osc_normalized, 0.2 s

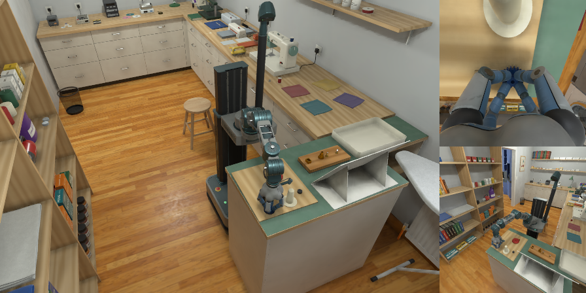R 710 -188 918, 0 0 -100, 71 -70 0, 17, tips 0 -17 158, 17 0 157, 0 19 158, -20 0 157. Base. Camera 1497 -742 2070, -72 28 -63, 39 92 -3

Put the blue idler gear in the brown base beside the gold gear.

[0.000, 0.000, 0.000, 0.000, 0.000, 0.000, 0.98, 0.000, 0.013, -0.002, -0.014, 0.000, -0.010, 0.000, -0.010, -0.007, 0.014, 0.000, -0.004, 0.000, 0.000, 0.000]
